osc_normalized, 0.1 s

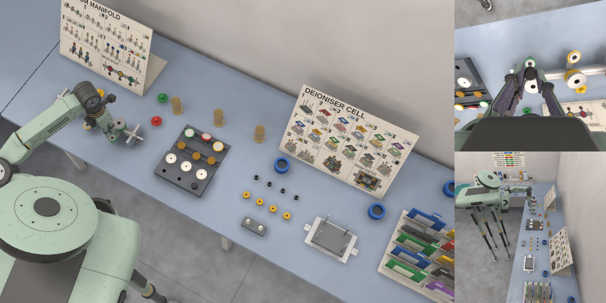R 592 140 137, 0 -1 -100, 40 92 -1, 21. Base. Camera -63 -516 1771, 38 12 -92, 25 -97 -2

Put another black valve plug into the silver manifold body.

[0.039, 0.133, -0.016, 0.000, 0.000, 0.000, 0.78, 0.000, 0.000, 0.000]
